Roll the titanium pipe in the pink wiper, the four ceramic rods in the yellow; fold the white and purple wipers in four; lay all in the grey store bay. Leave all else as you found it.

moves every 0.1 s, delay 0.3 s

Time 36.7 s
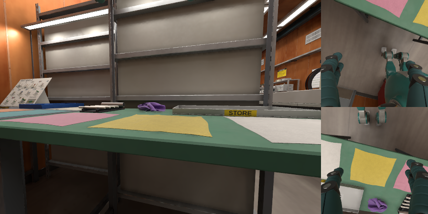C504 R493455298500600500400500496126t500425646i512574647m488574647e565418295 L421469283500600501600500505126t500575645i512426647m488426647e367441243 E497504

hold
R500498500e499502503 L500498500
R500492499e496505508 L500493500e500496501
R500486499e495503510 L500486499e500490502
R500480499501500500500e494497508 L500480499500500500500e500484501
R500474499e493492505 L501475499501500499500e501481502
R500473499e493489503 L501474499e501480502
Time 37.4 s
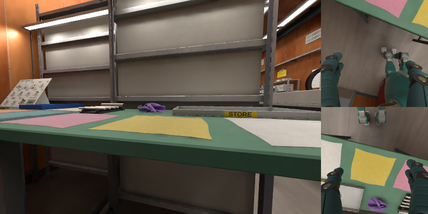C504 R493454298500600500400500496126t500425646i512574647m488574647e564420296 L421468283500600501600500505126t500575645i512426647m488426647e367441243 E497504

R500475499e495486500 L500476500e501478500
R500477500501500500500e497484499 L500477500e501478499
R500479499e498483498 L500478499501500500500e501478497
R500479499e498482496 L500479499e501477495
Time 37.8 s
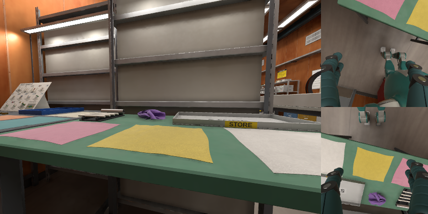C504 R495452296500600501400500496126t500425646i512574647m488574647e563426297 L423466280500600502600500505126t500575645i512426647m488426647e369443242 E497504

R500480499e498483496 L500481499e501478496
R500479499e498482495 L500479499e501478497
R500477499501500500500e499480493 L500478500e501476495
R500478500e499481491 L501478500e502476495
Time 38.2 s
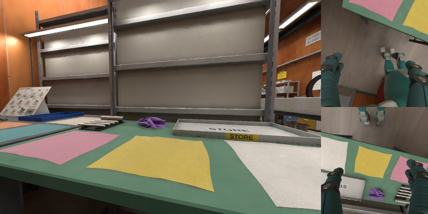C503 R496457293500600502400500495126t500425646i512574647m488574647e563433294 L424471277500600503600500506126t500575645i512426647m488426647e370447238 E497504

R500481500e498484491 L500481500e502480497
R500483501e499485489 L500483500e502483498
R500486502499500500500e501483485 L500486502e503484496
R500494503498500500500e501488487 L500493503499500500500e503490499
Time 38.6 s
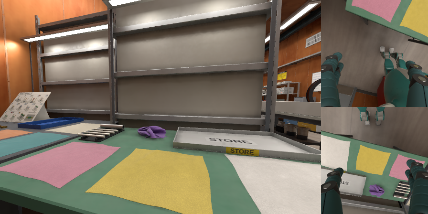C504 R495455293500600503400500494126t500425646i512574647m488574647e561433291 L424469276500600503600500507126t500575645i512426647m488426647e371446235 E497504

R500502505498500500500e500497494 L500501503498500500500e502501505
R500505505 L500504503498500500500
hold
hold
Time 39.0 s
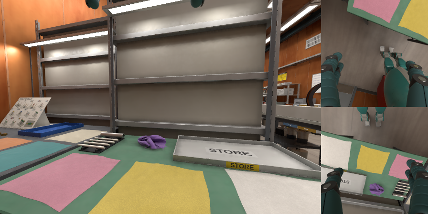C503 R497464292500600501400500495126t500425646i512574647m488574647e563440283 L425478276500600502600500506126t500575645i512426647m488426647e374453234 E497504

hold
E500501
E497514
E492541
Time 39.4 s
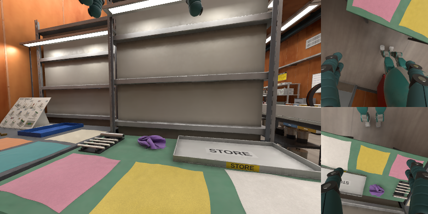C504 R494466293500600500400500495126t500425646i512574647m488574647e560442284 L422480277500600501600500506126t500575645i512426647m488426647e371455236 E497504

E486572
R500499499 E482591
E481591
E486569
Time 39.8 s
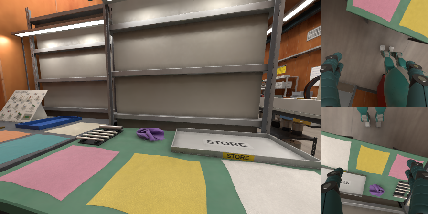C507 R493465293500600500400500494126t500425646i512574647m488574647e560440284 L422478276500600501600500507126t500575645i512426647m488426647e371454234 E496509

hold
hold
hold
hold
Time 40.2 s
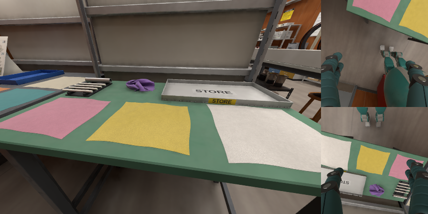C528 R489456291500600500401500488126t500425646i512574647m488574647e555432286 L418470270500600501599500513126t500575645i512426647m488426647e370445225 E492529

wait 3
B500501500
B501503499
B502506497
B503510496
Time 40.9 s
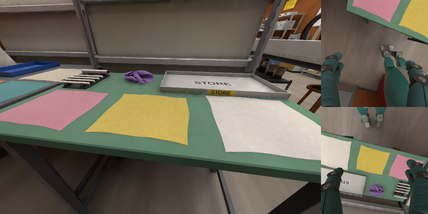C532 R486452290500600500401500485126t500425646i512574647m488574647e553428287 L416465267500600501599500515126t500575645i512426647m488426647e369441221 E491531

B504513495
B504516493
B505519492
B506522491
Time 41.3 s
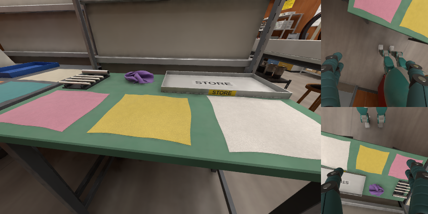C531 R487454291500600500401500487126t500425646i512574647m488574647e554430287 L417468270499600501599500514126t500575645i512426647m488426647e370443224 E491531

B507524490
B508527489
B509530488
B509532487
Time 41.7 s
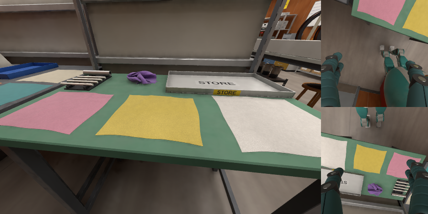C532 R484454293500600500401500486126t500425646i512574647m488574647e552430290 L414468270499600501599500515126t500575645i512426647m488426647e368443224 E491531

B509533486
B510534485
B511536485
B511537485
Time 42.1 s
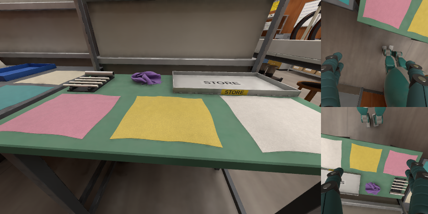C531 R486454292500600500401500486126t500425646i512574647m488574647e554430289 L415468269500600501599500515126t500575645i512426647m488426647e370443223 E491531

B511538484
B511539484
B511539484
B511539484
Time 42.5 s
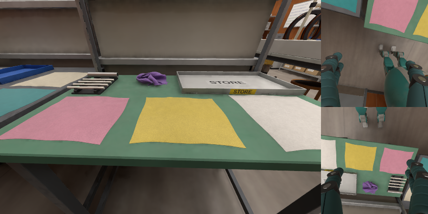C531 R487454293500600500401500485126t500425646i512574647m488574647e555430291 L417468270500600501599500516126t500575645i512426647m488426647e372443222 E491531

B511538484
B511537484
B511537484
B511536485
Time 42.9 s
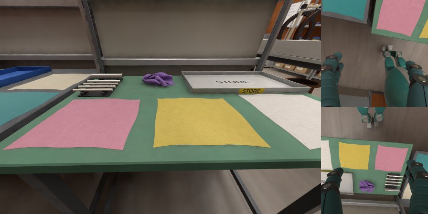C531 R487455294500600500401500487126t500425646i512574647m488574647e555430290 L416468272500600501599500514126t500575645i512426647m488426647e371444226 E491531

B510534486
B510533487
B509531487
B508529488
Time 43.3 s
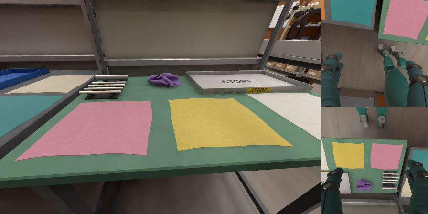C532 R485453292500600500401500487126t500425646i512574647m488574647e553429288 L415467270500600501599500514126t500575645i512426647m488426647e369442224 E491531

B507526489
B507524490
B506521491
B505518492
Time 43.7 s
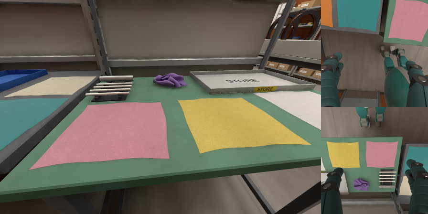C531 R490454294500600500401500485126t500425646i512574647m488574647e559430292 L420468272500600501599500516126t500575645i512426647m488426647e375443225 E491531

B504515494
B504512495
B503509496
B501506498
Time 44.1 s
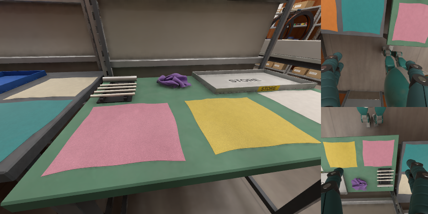C532 R487452291500600500401500485126t500425646i512574647m488574647e555428288 L417466268500600501599500515126t500575645i512426647m488426647e371441222 E491531

hold
hold
hold
hold
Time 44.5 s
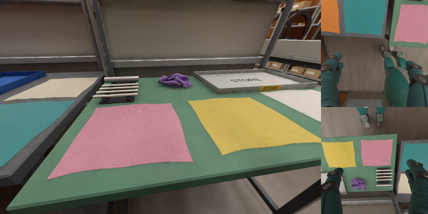C532 R489452289500600500401500485126t500425646i512574647m488574647e556428287 L420466266500600501599500516126t500575645i512426647m488426647e373441219 E491531

hold
hold
hold
hold
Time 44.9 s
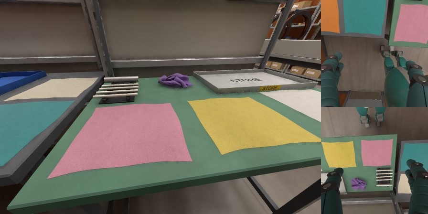C532 R489452289500600500401500485126t500425646i512574647m488574647e556428287 L420466266500600501599500516126t500575645i512426647m488426647e373441219 E491531

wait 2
L504504507501496500500t500492500i500508500m500508500e502498504
L509508515501492500500t500488500i500512500m500512500e503496507
L513512523502488499500t500489500i500511500m500511500
L516515528503485499500t500491500i500511500m500511500
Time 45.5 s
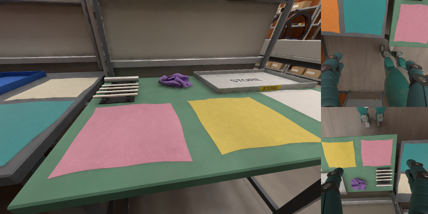C532 R490452289500600500401500485126t500425646i512574647m488574647e556428287 L420466266500600501599500516126t500575645i512426647m488426647e373441219 E491531

L516518531502484499500t500493500i500511500m500511500
L516517531502484499500t500494500i500511500m500511500
L516517531503484499500t500494500i500511500m500511500
L516518531504484498500t500494500i500511500m500511500
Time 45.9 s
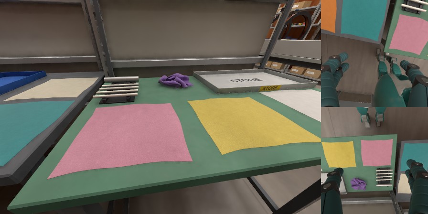C532 R490452289500600501401500485126t500425646i512574647m488574647e556428287 L425471275500600504595498533106t500562646i512439647m488439647e375441226 E491531

L515519532503484498500t500493500i500511500m500511500
L514518532503484499500t500492500i500511500m500511500
L514518532503484499500t500491500i500512500m500512500
L515519532503484499500t500491500i500512500m500512500
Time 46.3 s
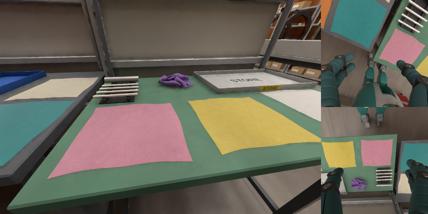C532 R490452289500600501401500485126t500425646i512574647m488574647e556428287 L432478289501600508584495554085t500555646i512453647m488453647e380444237 E491531

L514519532503484499500t500491500i500505500m500505500
L513519533504484499500t500491500i500505500m500505500
L513519533504485499500t500489500
L513520533503485499500t500497499i500505499m500505499
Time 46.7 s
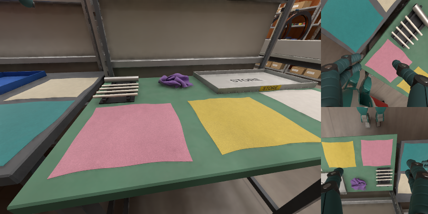C532 R490452289500600501401500485126t500425646i512574647m488574647e556428287 L438486303501599512568491572062t500545646i512466647m488466647e386448247 E491531

L513520533503484499500t500487497i500511497m500511497
L512520533503484499500t500497499i500502499m500502499
L512520533503484499500t500489498i500505499m500505499
L512521534504485499500t500501501i500494501m500494501
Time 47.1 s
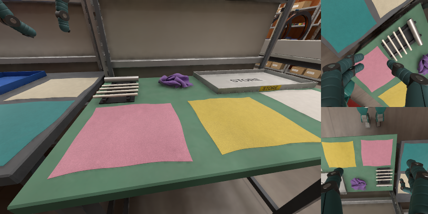C532 R490452289500600501401500485126t500425646i512574647m488574647e556428287 L444496320499599517547485587045t500534646i512472647m488472647e396454259 E491531

L511521535505487498500t500502501i500495501m500495501
L511522535505488497500
L510522535505488497500
L509522535506488498500
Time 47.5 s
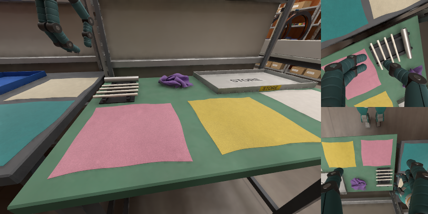C532 R490452289500600501401500485126t500425646i512574647m488574647e556428287 L448503333497598520527481594033t500526644i512476645m488476645e404457265 E491531

L509522535506488498500
L509522535505488497500
L509523535505489497500
L508521534505489498500
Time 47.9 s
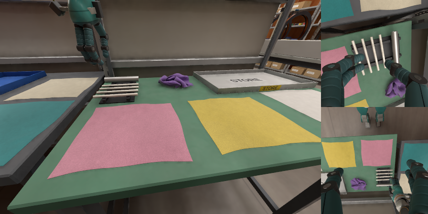C532 R490452289500600500401500485126t500425646i512574647m488574647e556428287 L452513349496596527509473596042t500530645i512471646m488471646e416463271 E491531

L507517527505491498500
L505511519504494499500
L501505510
L501501503
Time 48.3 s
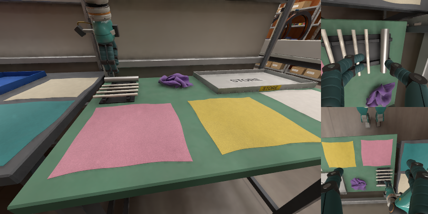C532 R490452289500600500401500485126t500425646i512574647m488574647e556428287 L456523365495594533491467594042t500530645i512471646m488471646e433468276 E491531

hold
hold
L500499500
R500503501 L500498500e494499501
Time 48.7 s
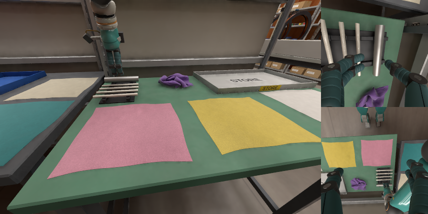C532 R490452289500600501401500485126t500425646i512574647m488574647e556428287 L457525370494593535486464592042t500530645i512471646m488471646e442469277 E491531

R500507502499500500500 L500497501e487501504
R500511502e499512510 L499498501e481504506
R499513502e499513511 Le477506508
R499513501500500500500e499514511 Le476506508
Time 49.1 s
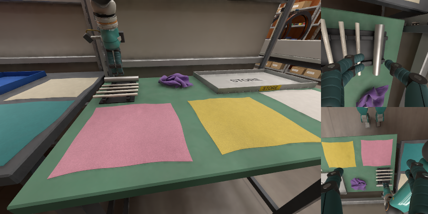C532 R490452289500600500401500484126t500425646i512574647m488574647e556428287 L457525370494593536486464592042t500530645i512471646m488471646e441469277 E491531

R500515500e499517512 L500497500e478509509
R501516499e499518512 Le480510509
R500517499500500500500e499519511 Le483512509
R500518499e498520510 Le486513508
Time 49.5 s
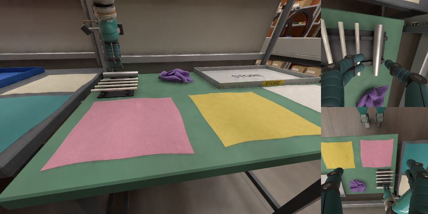C532 R489455298500600499401500485126t500425646i512574647m488574647e556430299 L457521378494593535487464592042t500530645i512471646m488471646e432468288 E491531

R500518498e499519508 Le489513508
R500518498e499519507 L500498501e492513507
R500518499e498519506 L500500500e494513506
R500517499e499518505 Le496512505
